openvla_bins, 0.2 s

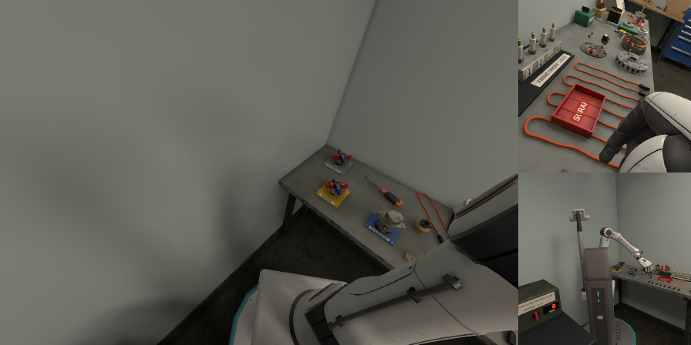R 681 306 554, 19 54 82, 62 58 -53, 23, tips 21 36 176, 21 98 178, 9 62 105, -14 57 93, -30 55 85. Base. Camera 1484, 0 -68 -73

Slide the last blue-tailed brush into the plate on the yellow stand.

129 128 130 128 128 128 43 128 128 128 128 128 128 128 128 128 128 128 128 128 128 128 128 128 128
